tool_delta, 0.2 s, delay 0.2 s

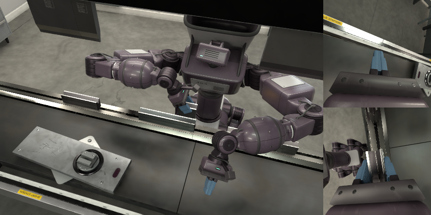R 115 843 825, 54 82 -16, -29 1 -96, 36. L 156 854 438, -31 72 -63, -95 -26 17, 0. Camera 1006, 0 72 70, 100 0 0

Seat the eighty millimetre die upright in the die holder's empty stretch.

R575499553500501500464 L500500499500500500501
